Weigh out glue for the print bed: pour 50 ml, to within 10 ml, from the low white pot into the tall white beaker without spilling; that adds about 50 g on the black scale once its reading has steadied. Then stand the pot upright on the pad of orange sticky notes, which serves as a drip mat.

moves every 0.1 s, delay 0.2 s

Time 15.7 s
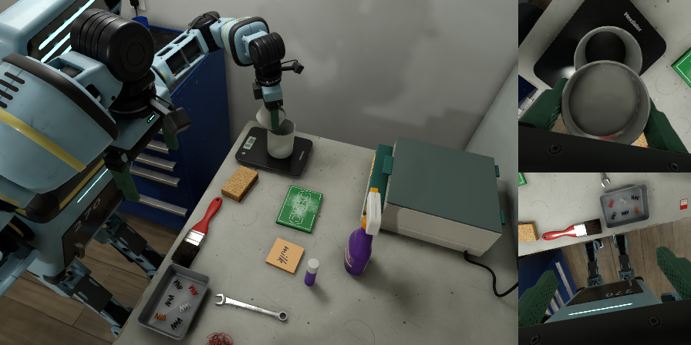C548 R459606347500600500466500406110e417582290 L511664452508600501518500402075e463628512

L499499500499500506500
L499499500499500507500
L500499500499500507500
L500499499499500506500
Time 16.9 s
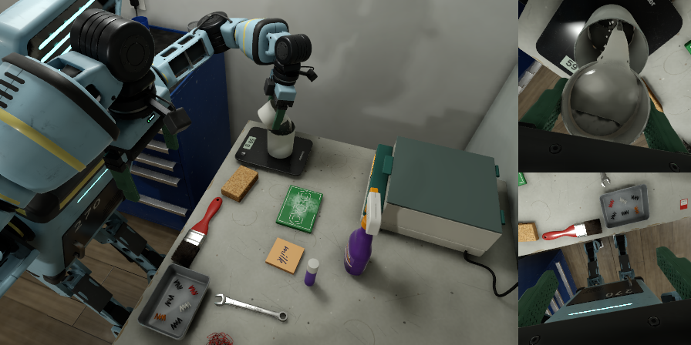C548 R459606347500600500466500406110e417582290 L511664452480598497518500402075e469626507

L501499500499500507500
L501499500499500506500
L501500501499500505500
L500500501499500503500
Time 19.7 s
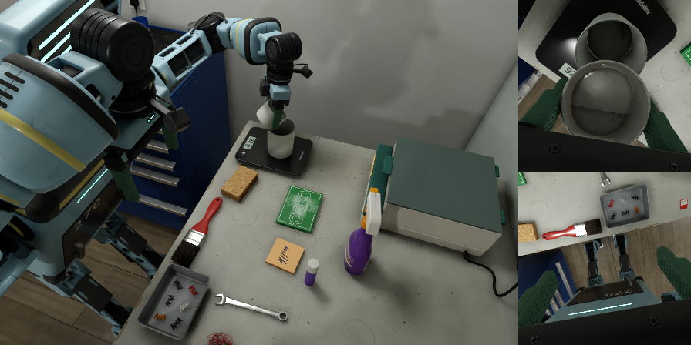C548 R459606347500600500466500406110e417582290 L511664452492600499518500402075e466627510

L501494485502500486500
L502493470502500489500e512485487
L504495458502501488500e519480479
L506498453502501484500e522481474
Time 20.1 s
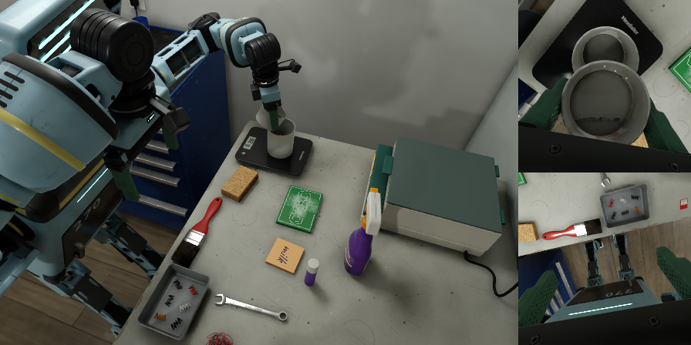C548 R459606347500600500466500406110e417582290 L511663450517599503518500402075e463628512

L507503454502501483500e523483471
L507506455503502482500e524484467
L507509453502502482500e525485461
L506513450502502484500
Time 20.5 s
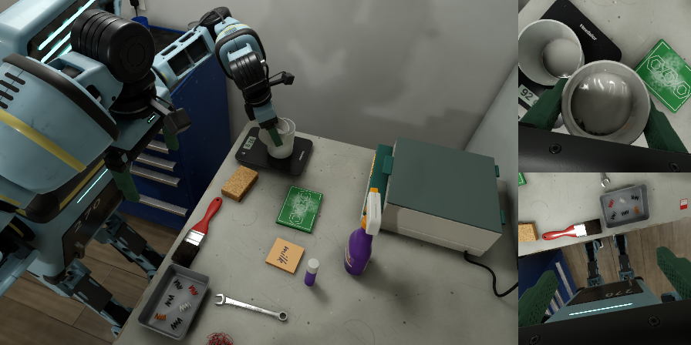C548 R459606347500600500466500406110e417582290 L514662431538592507517500401075e473620501

L506515449501502490500
L505518448500502496500
L504520448500502499500e520498446
L504520448500502500500
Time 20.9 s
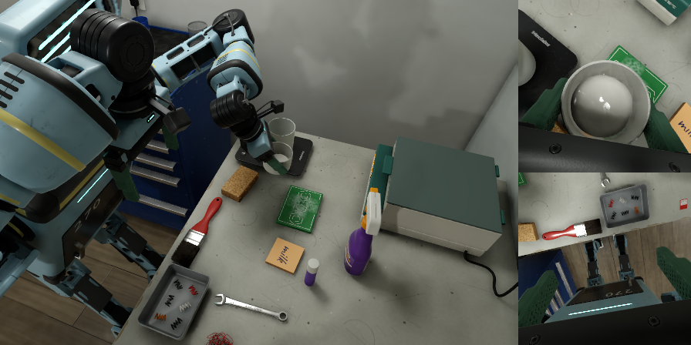C548 R459606347500600500466500406110e417582290 L517667409557582508514500401075e485615482

L504521448500502500500
L504522449500502500500
L504523452500502500500e507512452
L504523457e504512456
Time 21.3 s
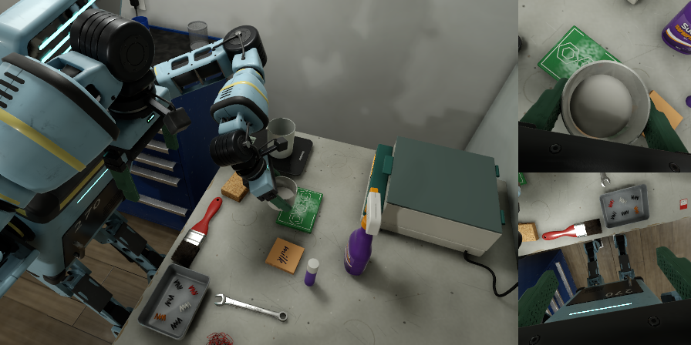C548 R459606347500600500466500406110e417582290 L519676386558581507512500401075e493616458

L503522466e502514466
L502521473e501514474
L502519482e500510482
L502515488
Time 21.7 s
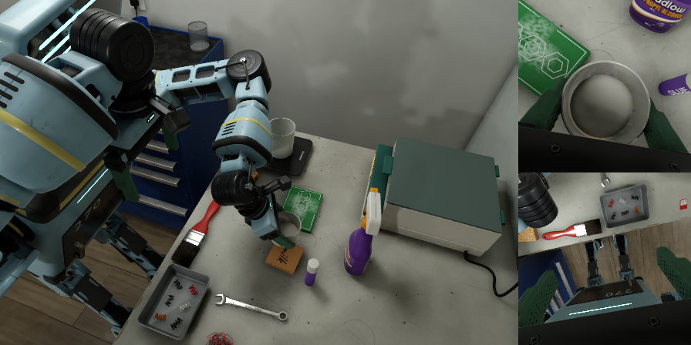C548 R459606347500600500466500406110e417582290 L521686368558581506510500400075e495621439

L500513494
L500510498
L501506499
L500505499
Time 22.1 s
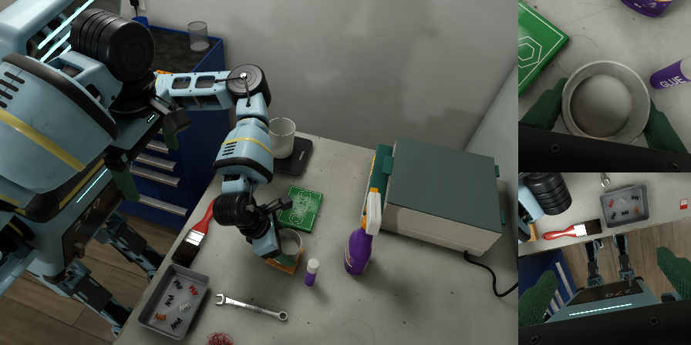C548 R459606347500600500466500406110e417582290 L521694362558581506510500400075e495626432

hold
hold
L500504500500501501500
hold
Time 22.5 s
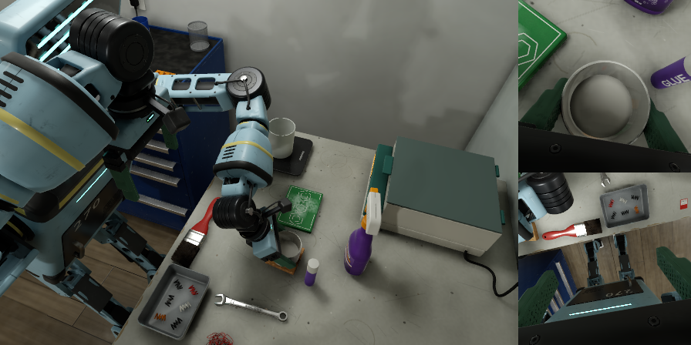C548 R459606347500600500466500406110e417582290 L521695361559580506510500400075e495627432

hold
L500504500501500501516
hold
hold
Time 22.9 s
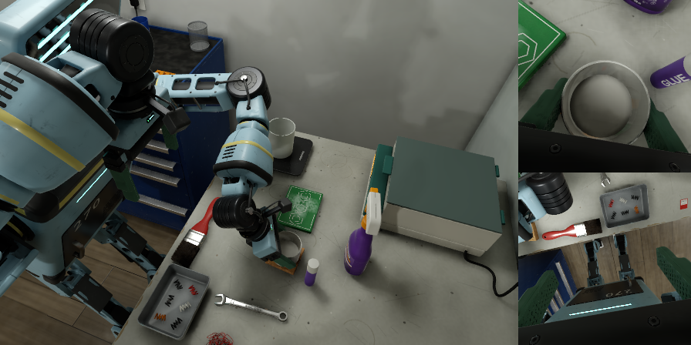C548 R459606347500600500466500406110e417582290 L521695361559580505509499400075e495627432

hold
L499498501
L499495500
L497490500
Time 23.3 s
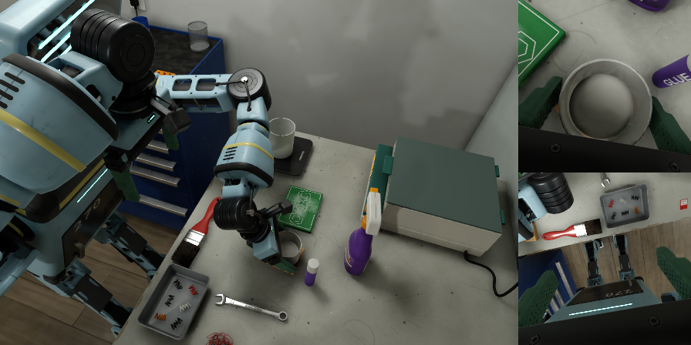C548 R459606347500600500466500406110e417582290 L521696361559581506509500400091e495627432

L494482499
L490473499500500500519
L485465499e495478501
Re500499499 L480463498e493475500
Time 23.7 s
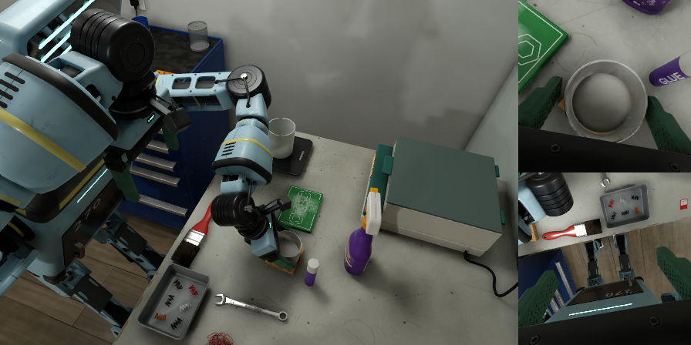C548 R459606347500600500466500406110e417582290 L520692361558581506509500400091e495625432

L479466498
L480474498
L486482498
L491490499
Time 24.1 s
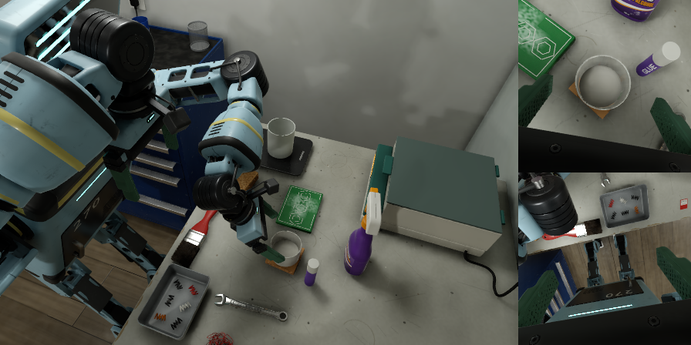C548 R459606347500600500466500406110e417582290 L512676361558581506509500400110e493616432

L496495500
hold
hold
hold
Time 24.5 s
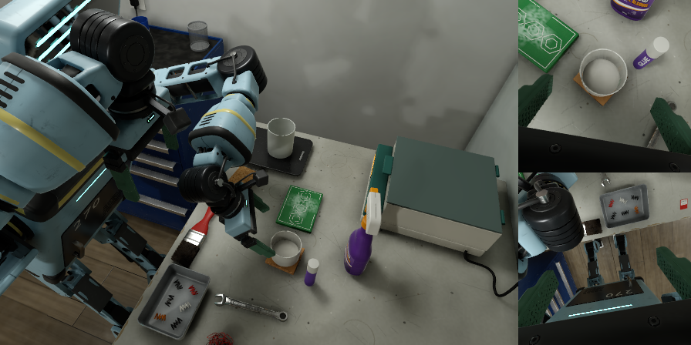C548 R459606347500600500466500406110e417582290 L508671360559581506510500400110e491613431

hold
hold
hold
hold
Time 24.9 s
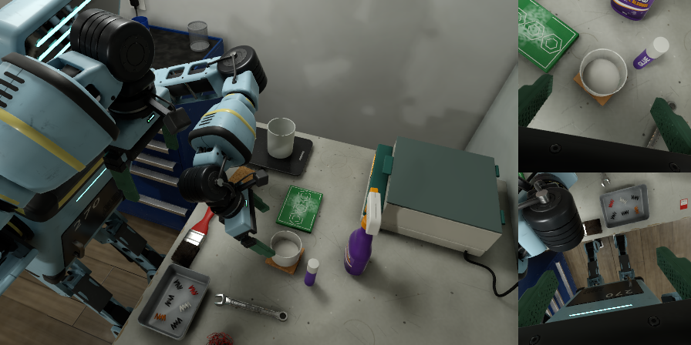C548 R459606347500600500466500406110e417582290 L508671360558581506510500400110e491613431

hold
hold
hold
hold
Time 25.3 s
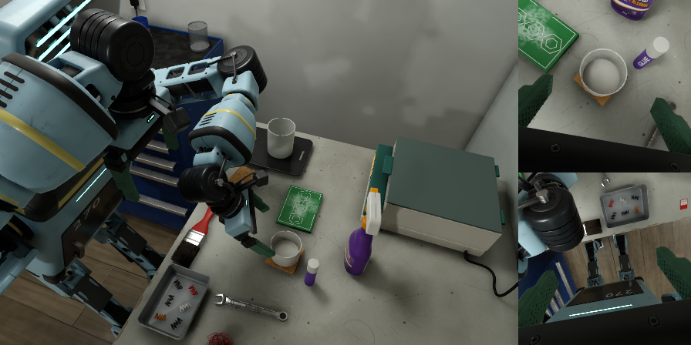C548 R459606347500600500466500406110e417582290 L508671360558581506510500400110e491613431

hold
hold
hold
hold
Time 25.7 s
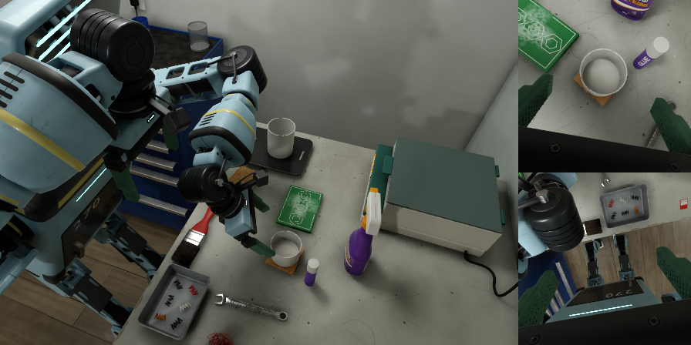C548 R459606347500600500466500406110e417582290 L508671360558581506510500400110e491613431

hold
hold
hold
hold
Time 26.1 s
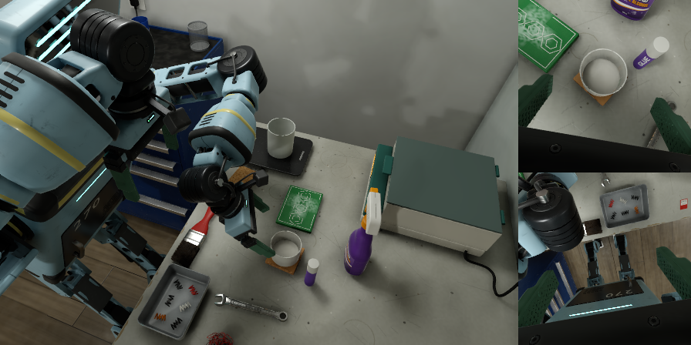C548 R459606347500600500466500406110e417582290 L508671360558581506510500400110e491613431

done
